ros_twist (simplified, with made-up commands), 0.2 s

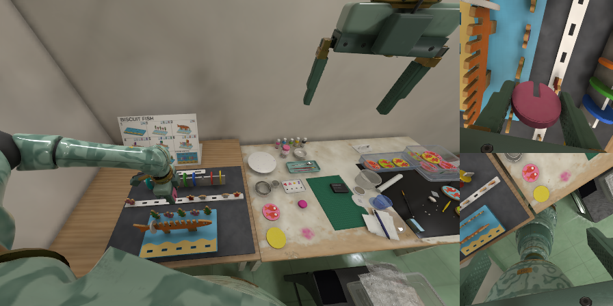R 398 -105 594, 0 0 -100, 0 -100 0, 110. L 341 316 175, 1 0 -100, 94 34 1, 50. Base. Camera 106 21 719, 67 18 -71, 26 -96 0

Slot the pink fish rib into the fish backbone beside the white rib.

right_twist: {linear: {x: 0.000, y: 0.000, z: 0.000}, angular: {x: 0.00, y: 0.00, z: 0.00}}
right_gripper: {position: 0.110}
left_twist: {linear: {x: -0.229, y: 0.058, z: 0.033}, angular: {x: 0.00, y: 0.00, z: 0.00}}
left_gripper: {position: 0.049}
cmd_vel: {linear: {x: 0.000, y: 0.000}, angular: {z: 0.00}}
